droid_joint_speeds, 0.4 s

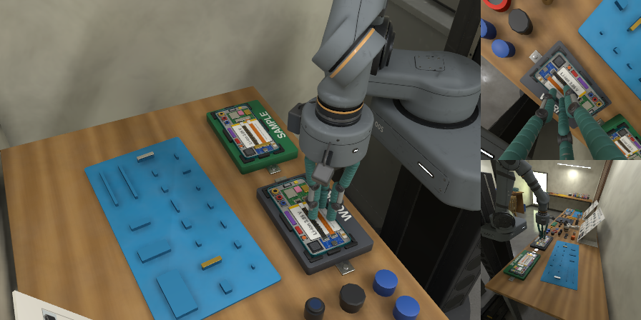R joints 37 -84 7 136 -10 43 126, 346 83 43, 0 1 -100, 100 -1 0, 19. Torso joints 625. Base. Camera 698 519 648, -31 -67 -67, -91 42 0

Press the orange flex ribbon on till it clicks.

[0.15, 0.06, -0.08, 0.09, 0.01, -0.02, -0.21, 0.85, 0.000, 0.000, 0.000, 0.000]
